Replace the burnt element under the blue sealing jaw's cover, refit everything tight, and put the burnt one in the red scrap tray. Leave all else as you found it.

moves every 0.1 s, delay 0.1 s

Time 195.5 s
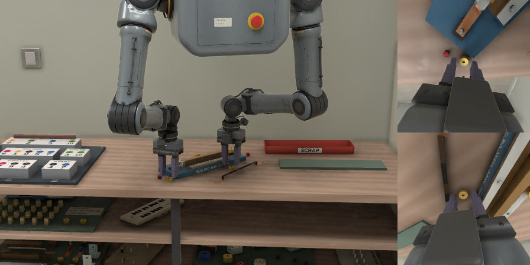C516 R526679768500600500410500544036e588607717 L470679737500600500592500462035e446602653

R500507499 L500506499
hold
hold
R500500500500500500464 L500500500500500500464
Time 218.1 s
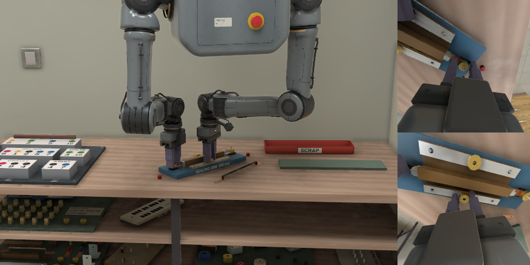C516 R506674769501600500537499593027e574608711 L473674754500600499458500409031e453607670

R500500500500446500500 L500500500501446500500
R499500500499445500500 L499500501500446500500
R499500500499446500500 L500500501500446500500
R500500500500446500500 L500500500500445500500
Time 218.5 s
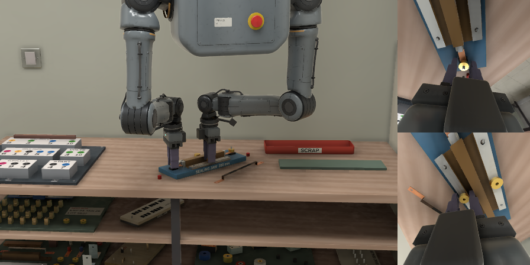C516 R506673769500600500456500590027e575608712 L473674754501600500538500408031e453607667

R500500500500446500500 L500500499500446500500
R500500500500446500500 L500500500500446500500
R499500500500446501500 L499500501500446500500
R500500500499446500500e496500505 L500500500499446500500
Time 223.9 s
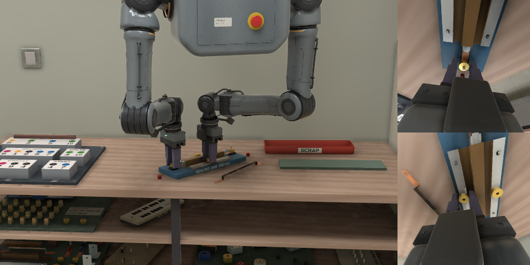C516 R506674769500600500431500572026e575608712 L473674754501600500565500424031e453606667

R499500501500446500500e497500505 L499500500500446501500
R500500500500446500500 L499500500500446500500
R500500499500445500500 L500500500500446500500
R500500500500446500500 L500500501500446500500
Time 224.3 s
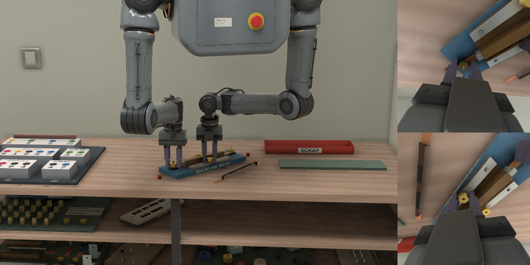C516 R506674769500600500400500498026e574608715 L473674754500600500600500496031e453607668

R500500501500446500500 L500499501500445500500
R500500500499445500500 L500500500500445500500e508501511
R500500500499449500474 L500500500500450500468
R500500500500467500500 L501500500500467500500
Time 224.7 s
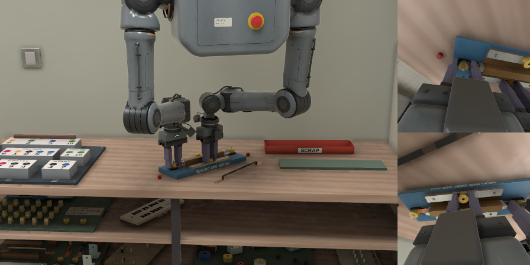C516 R506674769500600500434500424026e572607722 L473674754500600500570500571031e456607671

R500500500500486500500 L500500500500486500500
L500500499500496500500
L500500500
hold
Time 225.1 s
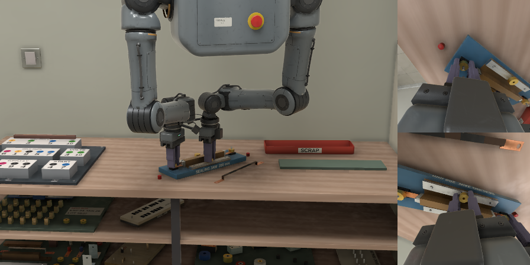C516 R506674769500600500461500408022e572606726 L473674754500600500544500590022e457607673

hold
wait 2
R500500499500523500500 L500500500500524500500
R500500499499547500500 L500500500500547500500
R500500499499555500500 L500500500500554500500
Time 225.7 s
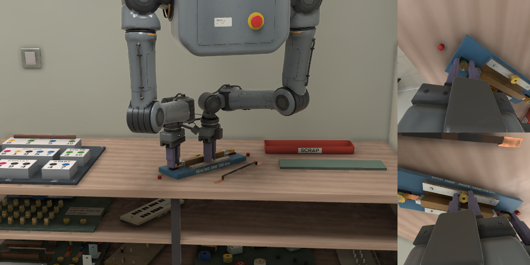C516 R506674769500600500449500414022e572606725 L473674754500600500556500583022e457607672

R500500498499555500500 L500500500500555500500
R499500498499556500500 L500500500500555500500
R499500498499556500500 L500500500500555500500
R499500498500556501500 L500500500500555500500
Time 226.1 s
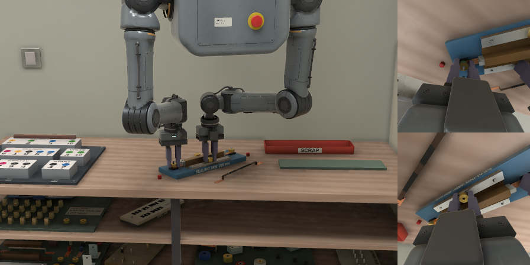C516 R506674769500600500402500479022e574607718 L473674754500600500599500514022e454607668

R499500498500556501500 L499500500500555500500
R499500498500556501500 L499500500500555500500
R498500499500556501500 L499500500500555500500
R498500499500556501500 L499500500500555500500
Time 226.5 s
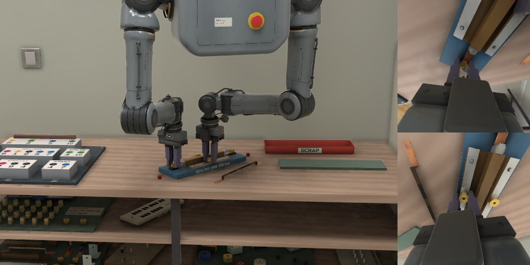C516 R506674769501600500419500559022e575608713 L473674754500600500577500436022e453606667

R498500499500556501500 L499500500500555500500
R498500499500556501500 L499500500500554500500
R498500499500556501500 L499500500500554500500
R498500500501556501500 L499500500500555500500
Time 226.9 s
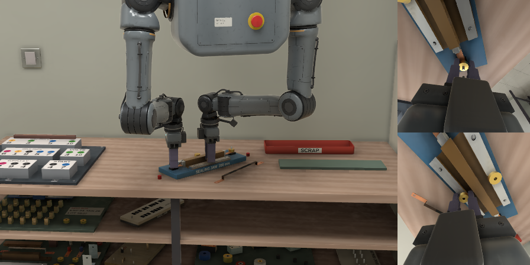C516 R506674769501600500489500599022e575608711 L473674754500600500504500400022e452607668

R498500500501556501500 L499500500500555500500
R498500500501556501500 L499500500500555500500
R498500500501556500500 L499500501500555500500e499501508
R498500501501556500500e488500502 L499500501500555500500
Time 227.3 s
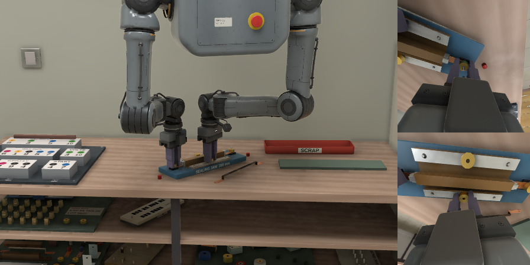C516 R506674769500600499566500575022e573608711 L473674754500600500428500430022e452607671

R498500501501556500510 L499500501500554500510
R498500501501556500505 L499500501500554500500
R499500501501549500500 L499500501500547500500
R499500501501510500500 L499500501500509500500
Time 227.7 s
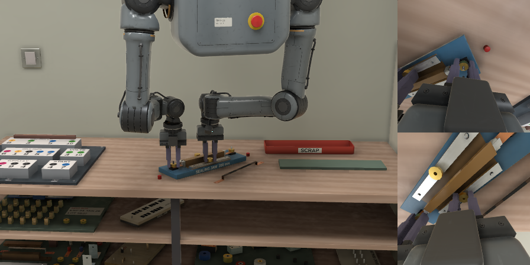C516 R506674768500600499600500501022e568607711 L473674754500600500400500506022e450607676

R499501500501468500500 L500501500500467500500
R498501500500448500500 L501501499500448500500
R500500500500446500500 L500500499500445500500
R501499501500446500500 L501499501500446500500
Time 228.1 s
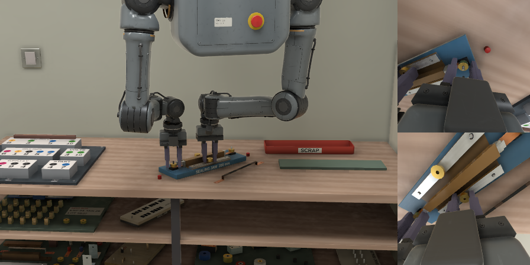C516 R506674768500600500597500526027e570608711 L473674754500600500402500480032e451607674

R501500500500445500500 L501500500500446500500
R500500500500446500500 L500500500500446500500
R499500499500446500500 L499500500500445500500
R500500500500446500500 L500500500501445500500
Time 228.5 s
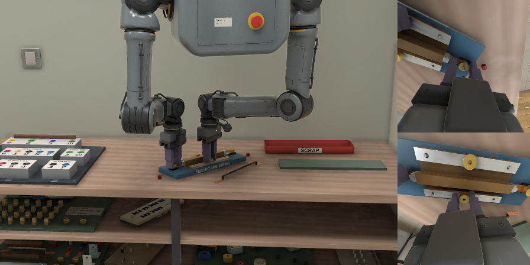C516 R506674769500600500546500589027e574608711 L473674754500600499449500414032e453607670

R501500500500446500500 L500500500500446501500
R500500500500446500500 L499500500500446501500
R499500500500445500500 L500500501500446500500
R500500500500446500500 L500500500500446500500
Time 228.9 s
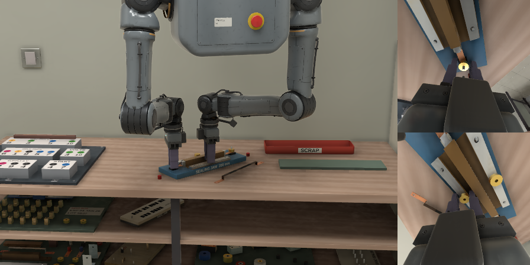C516 R506674769500600500466500594027e575608712 L473674754500600500529500404032e452607667

R500500500500446500500 L500500500500446500500
R500500500499446500500 L500500500500446500500
R499500500499445500500 L500500500500445500500
R500500500500446500500e497500506 L500500500500446501500
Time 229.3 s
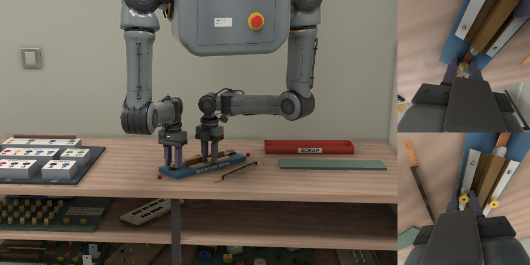C516 R506674769500600500408500538027e575608714 L473674754501600500590499457032e453607667

R500500500500446500500 L499500500500446501500
R500500500500446500500 L499500500500446500500
R500500501500445500500 L500500501500446500500e508501510
R501500500499446500500 L501500501500446500500
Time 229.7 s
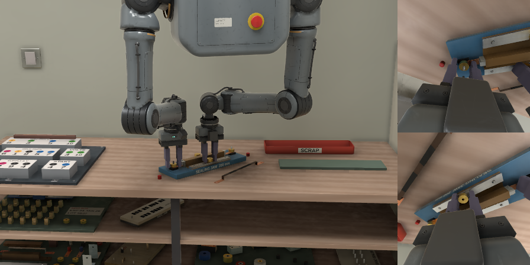C516 R506674769500600500409500458027e573608719 L473674754500600500593500537032e454607669

R501500500499449500473 L501500500500449500468
R499500500500467500500 L499500499500467500500
R500500500500486500500 L499500500500486500500
hold
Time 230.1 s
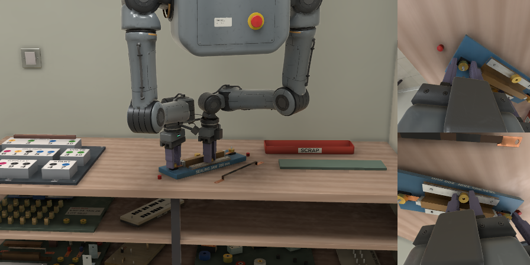C516 R506674769500600500458500409027e573606726 L473674754500600500548499588032e458607672

hold
L500500500500500500500
hold
hold
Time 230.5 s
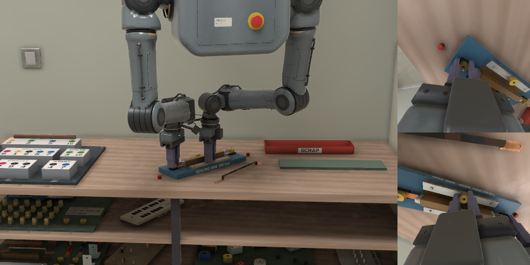C516 R506674769500600500461500408020e572606727 L473674754500600500544500590021e458607673

hold
R498500499500522500500e499503486 L500500500500522500500
R498500499500544500500 L500500500500543500500
R498500499500552500500 L500500500500550500500
R499500499500553501500 L500500500500551500500
